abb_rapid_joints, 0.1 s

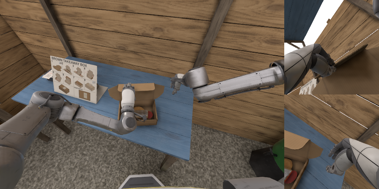R joints 79 68 -109 126 24 -55 119, 602 -216 244, 3 17 -98, 98 -18 0, 32, tips 15 27 134, 25 74 136, 6 74 136, -11 75 131. L joints 58 31 -106 102 -43 -101 120, 614 36 249, 88 -1 -47, -47 0 -88, 0, tips 17 -41 134, 23 -56 136, 6 -57 135, -11 -56 131. Torso joints 870. Base. Camera 132 -5 764, 64 -3 -76, -5 -100 0
T_ROB_R: MoveAbsJ [79.0,68.2,-108.9,125.9,23.8,-55.1,119.5], vmax, fine, tool0;
T_ROB_R: g_MoveTo 31.6;
T_ROB_R: Set_thumb [14.6,26.6,134.2];
T_ROB_R: Set_index [25.3,74.4,135.8];
T_ROB_R: Set_middle [6.4,74.4,135.8];
T_ROB_R: Set_ring [-11.1,74.6,131.4];
T_ROB_L: MoveAbsJ [57.6,31.2,-106.4,101.8,-43.2,-101.3,120.5], vmax, fine, tool0;
T_ROB_L: g_MoveTo 0.0;
T_ROB_L: Set_thumb [17.0,-41.2,133.6];
T_ROB_L: Set_index [22.5,-56.3,136.1];
T_ROB_L: Set_middle [6.4,-57.0,135.3];
T_ROB_L: Set_ring [-11.4,-55.6,131.0];
Set_torso [869.7];
Set_base [0.0,0.0,0.0];

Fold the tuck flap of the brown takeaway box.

T_ROB_R: MoveAbsJ [79.0,68.1,-108.9,125.7,24.0,-54.9,119.3], vmax, fine, tool0;
T_ROB_R: g_MoveTo 31.5;
T_ROB_R: Set_thumb [14.4,26.6,134.2];
T_ROB_L: MoveAbsJ [56.7,30.1,-106.7,97.4,-44.1,-99.9,122.8], vmax, fine, tool0;
T_ROB_L: Set_thumb [20.0,-67.2,121.6];
T_ROB_L: Set_index [21.0,-39.1,128.9];
T_ROB_L: Set_middle [5.9,-47.7,131.3];
T_ROB_L: Set_ring [-11.3,-53.5,130.2];
Set_base [-0.1,-0.1,0.0];
